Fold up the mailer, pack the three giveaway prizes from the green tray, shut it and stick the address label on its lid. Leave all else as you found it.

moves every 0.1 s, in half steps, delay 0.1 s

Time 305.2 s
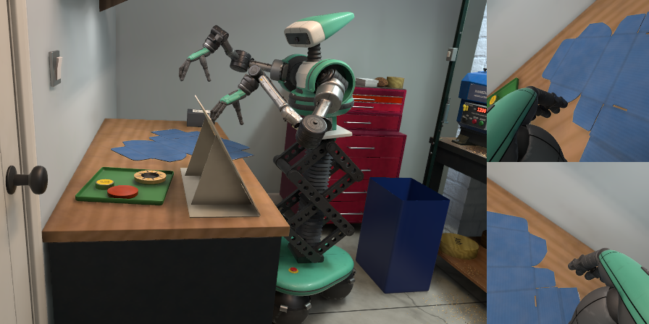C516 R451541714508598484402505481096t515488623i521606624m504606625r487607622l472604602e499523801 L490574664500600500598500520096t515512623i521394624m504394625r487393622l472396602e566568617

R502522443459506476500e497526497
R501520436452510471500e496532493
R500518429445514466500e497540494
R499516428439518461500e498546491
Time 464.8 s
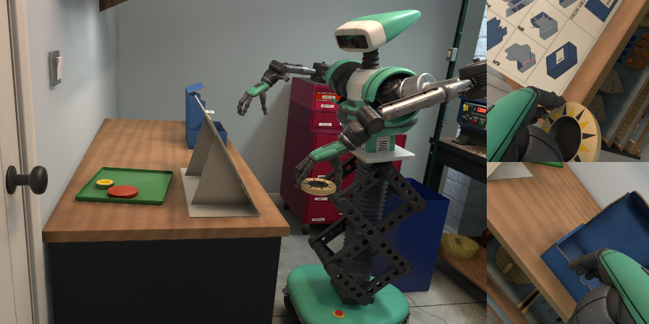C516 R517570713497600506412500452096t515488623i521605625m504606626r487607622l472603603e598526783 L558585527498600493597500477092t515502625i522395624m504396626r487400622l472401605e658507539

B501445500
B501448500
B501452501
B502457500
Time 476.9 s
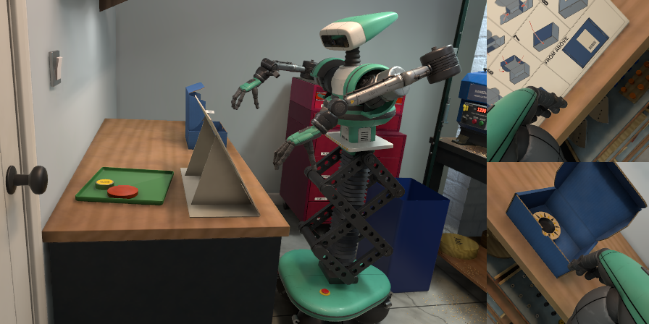C516 R511570740497600506412500452096t515488623i521605625m504606626r487607622l472603603e591527810 L548585560500600493600500498096t515512623i521394624m504394625r487393622l472399604e648500567

B502541501
L501500499 B503546502
B503551502
B503555502
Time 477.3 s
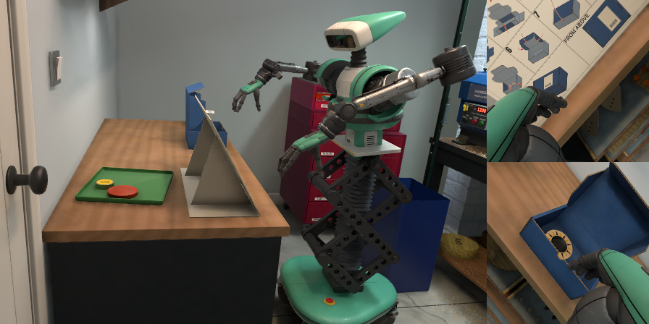C516 R512570721497600506413500451096t515488623i521605625m504606626r487607622l472603603e593527792 L551585542500600492600500498096t515512623i521394624m504394625r487393622l472399604e650500549

B503558502
B504561503
B504563502
B504565502
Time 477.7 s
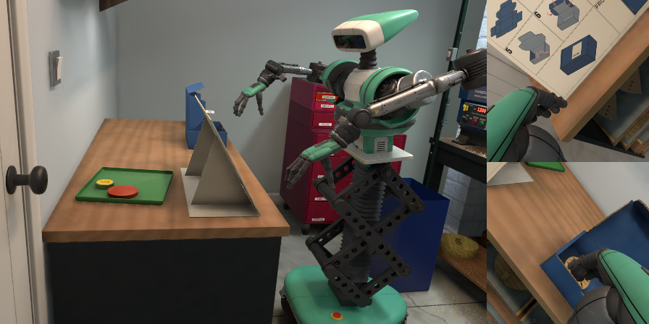C516 R514570695497600506413500451096t515488623i521605625m504606626r487607622l472603603e594527766 L554585516500600493600500499096t515512623i521394624m504394625r487393622l472399604e654500524

B503566502
B503567503
B504566503
B504566503
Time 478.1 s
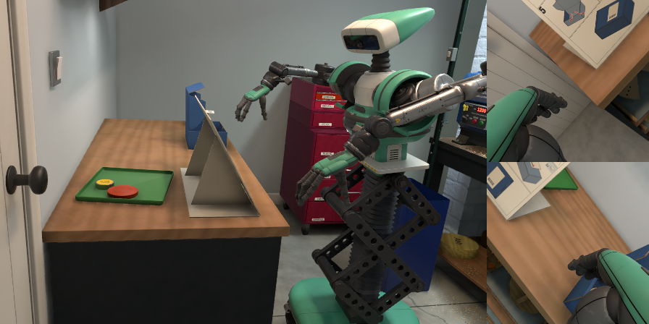C516 R517570663497600506413500450096t515488623i521605625m504606626r487607622l472603603e596527739 L559585484500600493600500500096t515512623i521394624m504394625r487393622l472399604e658500497

B504565502
B503564502
B503561502
B503558502
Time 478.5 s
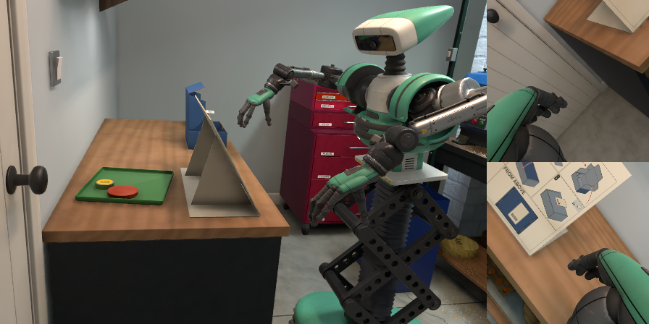C516 R520570636497600506414500449096t515488623i521605625m504606626r487607622l472603603e599527712 L562585458500600493600500500096t515512623i521394624m504394625r487393622l472399604e661500471

B504555502
B503552502
B503548502
B502543502
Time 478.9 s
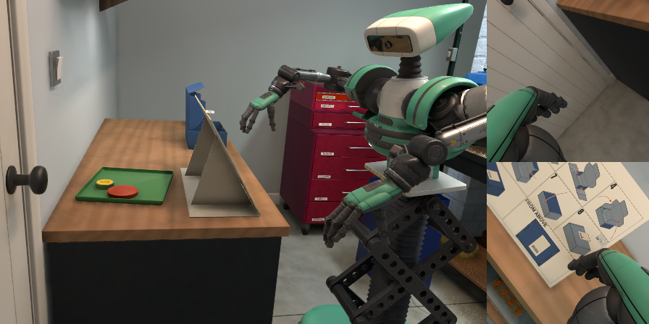C516 R522570616497600506414500449096t515488623i521605625m504606626r487607622l472603603e600527690 L565585439500600493600500501096t515512623i521394624m504394625r487393622l472399604e665500449

B502538501
B502533501
B502527501
B501521501
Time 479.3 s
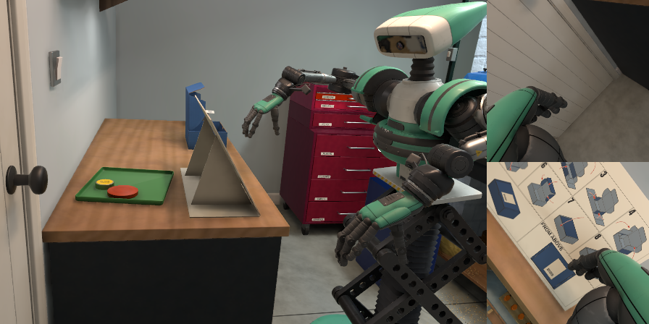C516 R524570602497600506414500449096t515488623i521605625m504606626r487607622l472603603e602527676 L568585424500600493600500501096t515512623i521394624m504394625r487393622l472399604e667500435

B501516501
B501510500
hold
hold
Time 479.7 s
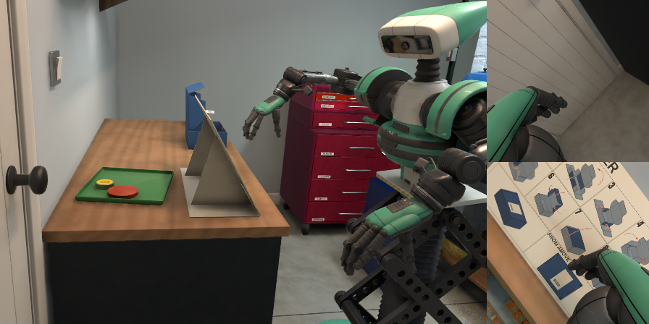C516 R524570597497600506414500449096t515488623i521605625m504606626r487607622l472603603e602527671 L568586419500600493600500501096t515512623i521394624m504394625r487393622l472399604e667500430

hold
hold
hold
hold
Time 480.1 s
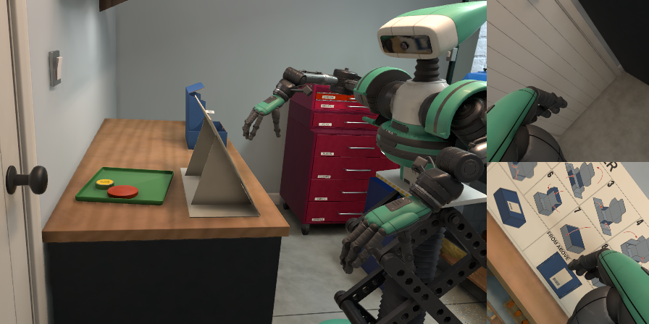C516 R524570598497600506414500449096t515488623i521605625m504606626r487607622l472603603e602527671 L568585420500600493600500501096t515512623i521394624m504394625r487393622l472399604e667500431

B500501498
B500504494
B499509489
B498514483
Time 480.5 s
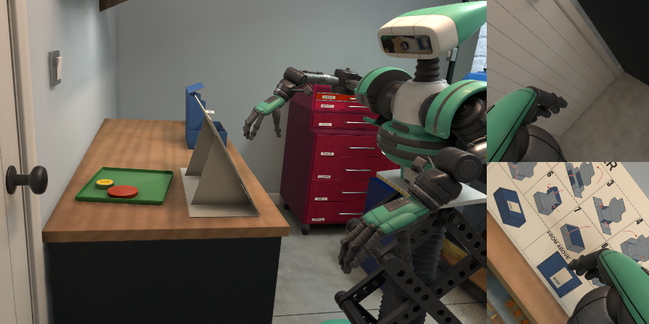C516 R526571599497600506413500450096t515488623i521605625m504606626r487607622l472603603e605527670 L566585420500600492600500499096t515512623i521394624m504394625r487393622l472399604e666500429

B498518477
B498522471
B498526466
B498530461
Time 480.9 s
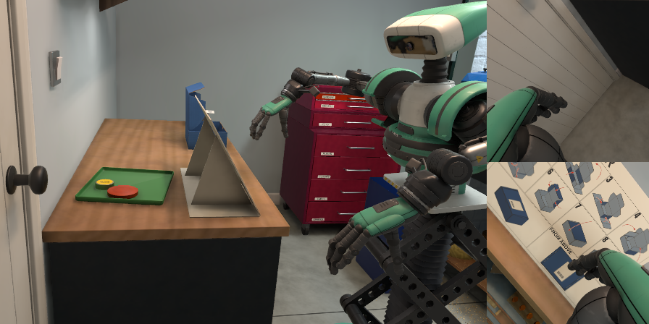C516 R532570599497600506410500457096t515488623i521605625m504606626r487607622l472603603e617527664 L559585417499600493600500492096t515512623i521394624m504394625r487393622l472399604e659500418

B498535455
B497539450
B497542446
B497545442
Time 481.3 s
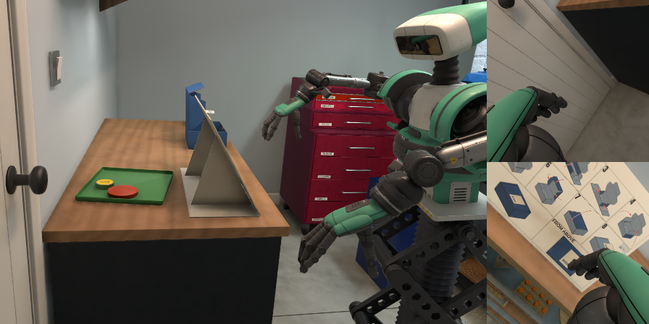C516 R544570598498600506405500470096t515488623i521605625m504606626r487607622l472603603e637527651 L545585415498600493598500478096t515512623i521394624m504394625r487393622l472399604e644500402

B497548438
B497551434
B498553431
B498555428
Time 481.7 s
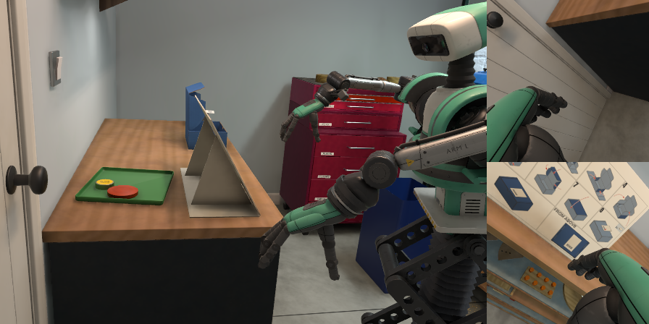C516 R561570594499600507400500491096t515488623i521605625m504606626r487607622l472603603e661527630 L524585415496600493591500458096t515512623i521394624m504394625r487393622l472399604e621500383

B497557426
B497559424
B497561422
B497561420
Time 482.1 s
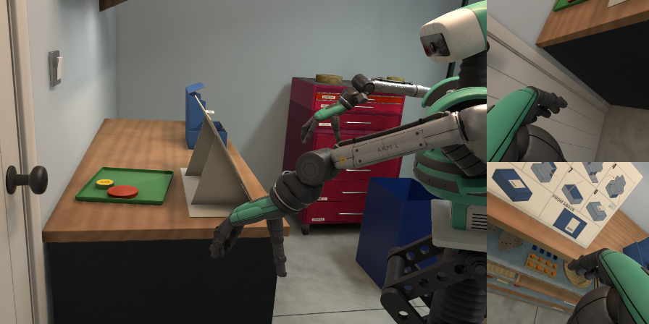C516 R576570587501600507401500510096t515488623i521605625m504606626r487607622l472603603e683527599 L505585419495600494581500441096t515512623i521394624m504394625r487393622l472399604e590500367

B497562420
B498562420
B498562420
B498561420
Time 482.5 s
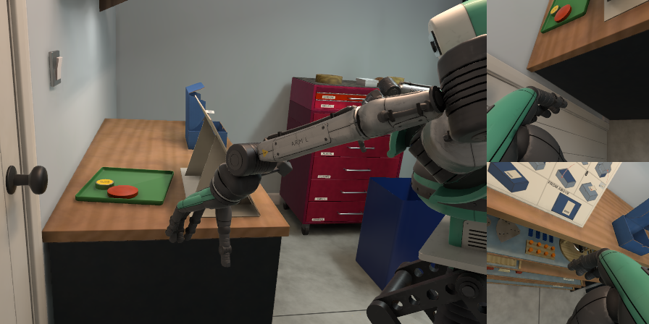C516 R593570574502600506407500536096t515488623i521605625m504606626r487607622l472603603e698527563 L480585430494600496563500422096t515512623i521394624m504394625r487393622l472399604e555500359

B497561421
B497560423
B497558425
B498556427
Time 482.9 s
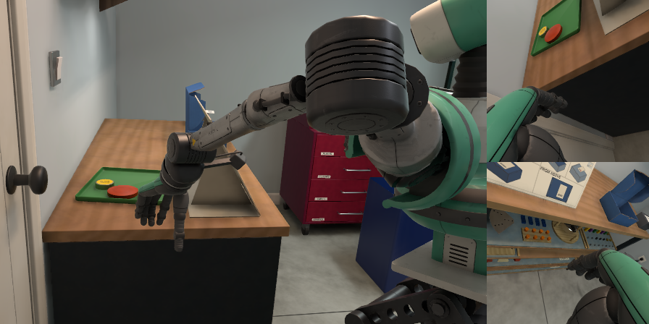C516 R604570561503600506415500553096t515488623i521605625m504606626r487607622l472603603e705527525 L465585441493600497546500411096t515512623i521394624m504394625r487393622l472399604e519500358

B497554430
B497552433
B497549436
B498546440
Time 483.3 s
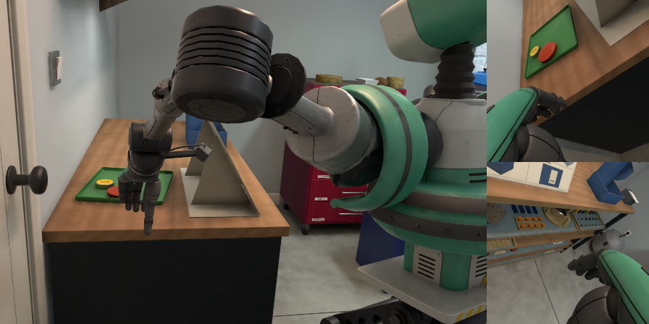C516 R612570545505600505429500570096t515488623i521605625m504606626r487607622l472603603e703527491 L451585459493600498526500403096t515512623i521394624m504394625r487393622l472399604e489500364

B497543444
B497540449
B497536453
B498532458
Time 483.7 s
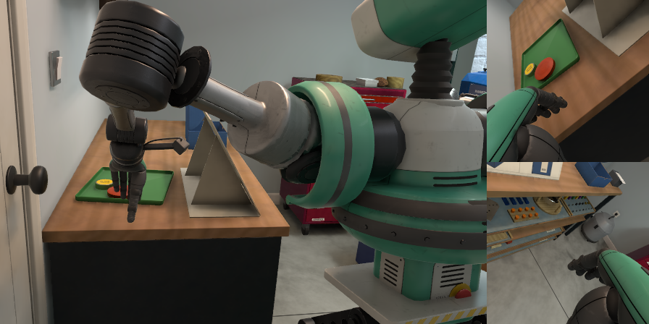C516 R615570533505600504440500580096t515488623i521605625m504606626r487607622l472603603e698527466 L443585471493600500512500401096t515512623i521394624m504394625r487393622l472399604e466500373

B498528463
B498524469
B498520475
B498515480
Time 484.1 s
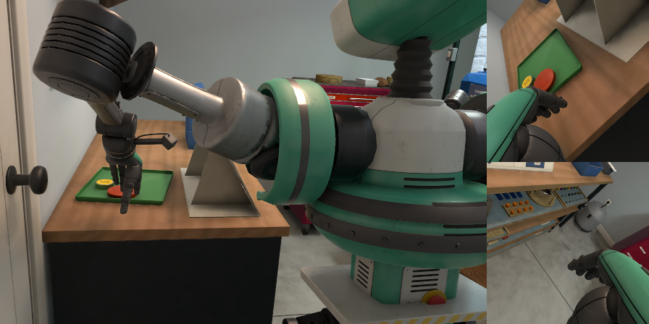C516 R617570527506600504446500584096t515488623i521605625m504606626r487607622l472603603e692527451 L440585479493600500504500400096t515512623i521394624m504394625r487393622l472399604e453500380

B499511486
B499506492
hold
hold
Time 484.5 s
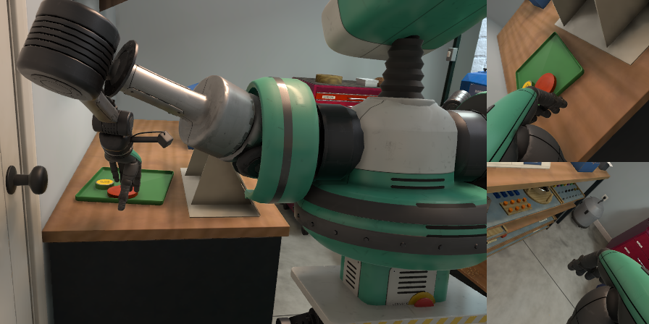C516 R617570525506600503449500586096t515488623i521605625m504606626r487607622l472603603e691527446 L439585481493600500501500400096t515512623i521394624m504394625r487393622l472399604e449500382

hold
hold
hold
L491502519500484500500t500502499i500498499m500498499r500498499l500496497
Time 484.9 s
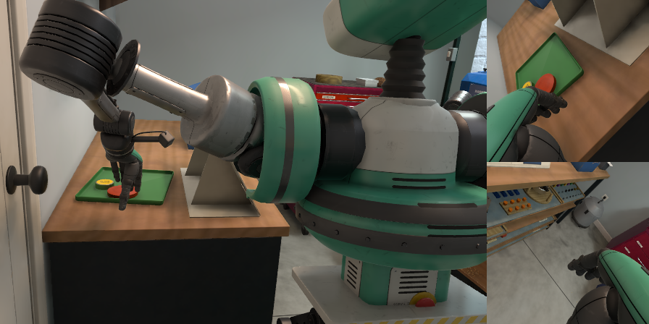C516 R617570525506600503449500586096t515488623i521605625m504606626r487607622l472603603e691527446 L439585481493600500501500400096t515512623i521394624m504394625r487393622l472399604e450500382

L484502539500468500500
L482504552500460500500
L481502553501458501500
L479502551501458501500l499496498
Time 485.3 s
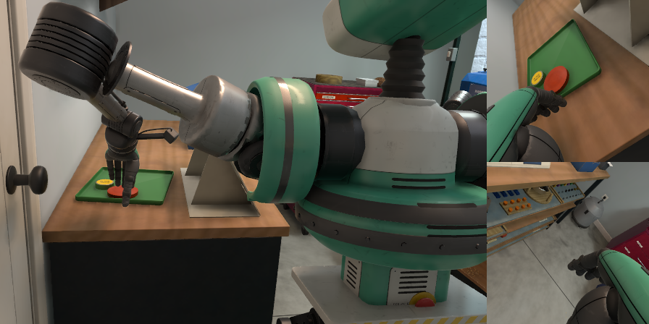C516 R617570525506600503449500586096t515488623i521605625m504606626r487607622l472603603e691527446 L436586490493600498526500403096t515514622i521392623m504392624r487391621l473398603e445504390

L479500551501458501500
L481502550500460500500l499496498
L482502552500460500500
L482504552501460501500
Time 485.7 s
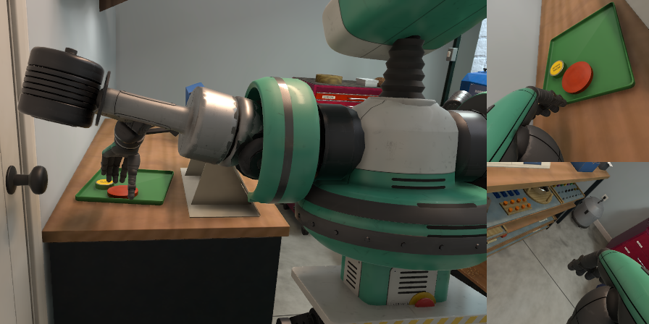C516 R617570525506600503449500586096t515488623i521605625m504606626r487607622l472603603e691527446 L432587502495600496556500417096t515514622i521392623m504392624r487391621l472394601e439519399

L482502552500460503500
L481502550500460503500
L481502550500460500500
L484504550500460500500e519586580
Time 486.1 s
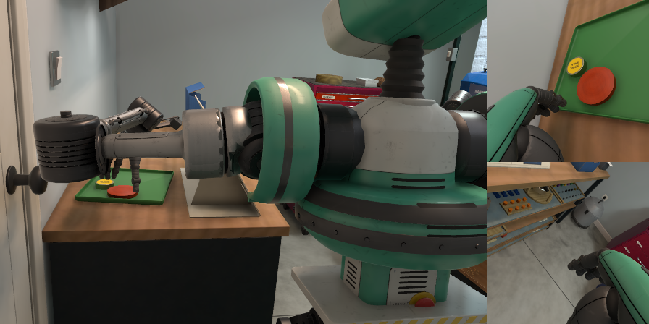C516 R617570525506600503449500586096t515488623i521605625m504606626r487607622l472603603e691527446 L428587511496600495575500434096t515514622i521392623m504392624r487391621l472394601e438543412

L485502552500460500500
L484502553500462503500
L482504552499462501500
L482502552499460501500
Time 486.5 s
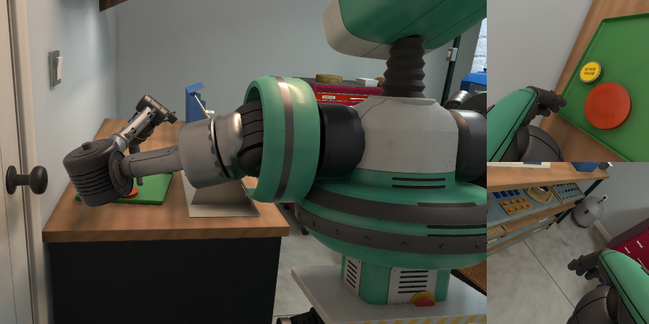C516 R617570525506600503449500586096t515488623i521605625m504606626r487607622l472603603e691526446 L424588522498600493591499458096t515514622i521392623m504392624r487391621l472394601e444555430

L482502552501460501500
L482502552501462501500
L482502552500462503500
L482502552500460503500
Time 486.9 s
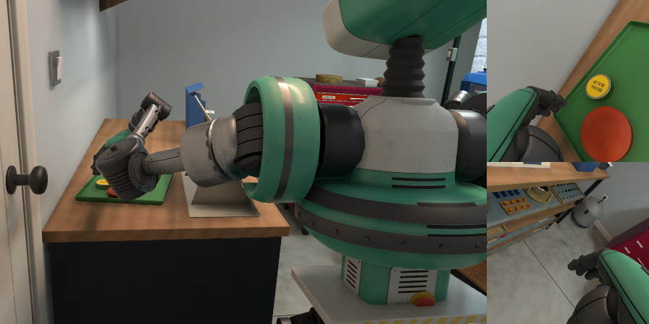C516 R617570525506600503449500586096t515488623i521605625m504606626r487607622l472603603e691526446 L420589534500600493599499490096t515514622i521392623m504392624r487391621l472394601e453556448

L482502549501462501500
L490500531501476501500
hold
L497498500
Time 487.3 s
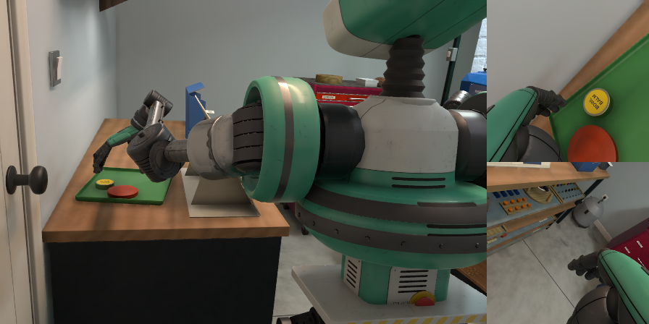C516 R617570525506600503449500586096t515488623i521605625m504606626r487607622l472603603e691526446 L419589539500600493600500504096t515514622i521392623m504392624r487391621l472394601e461552460

hold
hold
L509522492500498500500
L519544485500494500500
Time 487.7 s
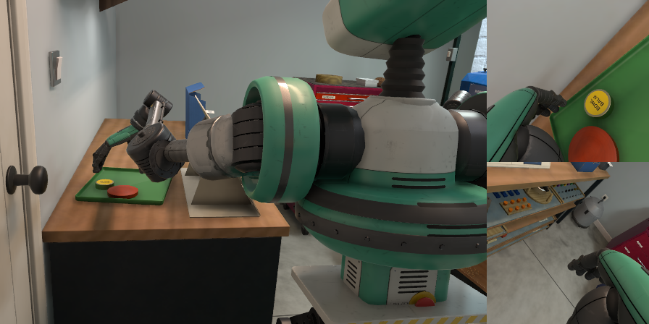C516 R617570525506600503449500586096t515488623i521605625m504606626r487607622l472603603e691526446 L419592538500600493600500505096t515514622i521392623m504392624r487391621l472394601e460553459

L519556485
L512554492
L504548496
L500536500t500497501i500503501m500502501r500504501l500503502
